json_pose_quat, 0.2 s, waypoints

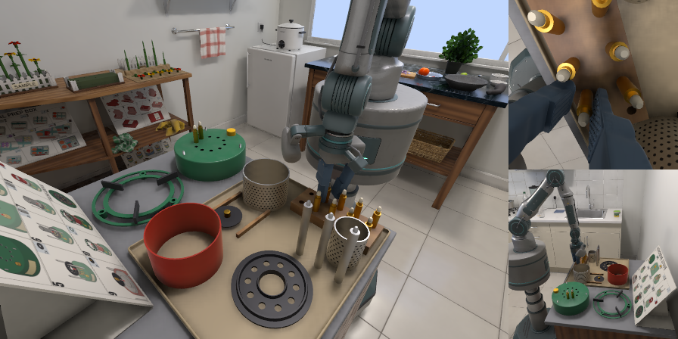R 402 -28 54, 0 0 -100, 57 -82 0, 21. Base. Camera 917 19 454, -75 -35 -56, -43 90 2
{"arm": {"position": [0.402, -0.028, 0.054], "rotation": [0.001, -0.955, -0.297, 0.000], "gripper": 0.021}, "base": [0.000, 0.000, 0.000]}

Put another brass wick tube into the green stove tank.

{"arm": {"gripper": 0.008}}
